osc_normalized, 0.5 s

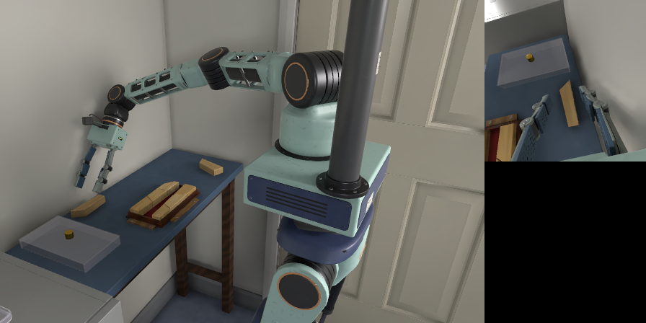R 664 87 85, -7 64 -76, 99 12 1, 58. Base. Camera -212 723 625, 44 -79 -42, -87 -50 2

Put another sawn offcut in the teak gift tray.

[-0.005, 0.042, -0.194, -0.013, 0.000, 0.001, 0.37, 0.000, 0.000, 0.000]
